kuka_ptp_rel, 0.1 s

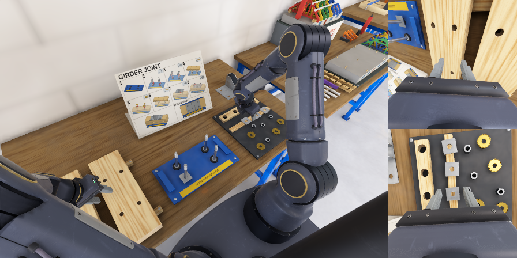R joints 10 39 -18 101 -59 36 -65, 440 -461 54, 0 -44 -90, -100 0 0, 53. L joints 6 29 -19 110 26 40 136, 429 252 97, 11 -42 -90, 5 91 -42, 42. Torso joints 582. Base. Camera 43 192 760, 51 -41 -76, -59 -80 3

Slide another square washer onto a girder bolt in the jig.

R: PTP_REL {A1 -0.10, A2 0.27, A3 -0.12, A4 0.07, A5 -0.18, A6 -0.22, A7 0.39}
